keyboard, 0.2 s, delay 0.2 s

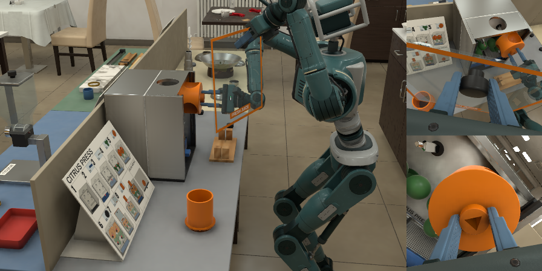R -2 667 1815, -99 0 13, 7 -86 50, 37. L 118 361 1464, -60 67 44, 60 1 80, 35. Base. Camera 1685, 0 41 91, 100 1 0

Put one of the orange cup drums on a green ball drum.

R> a3 x37 L> x35
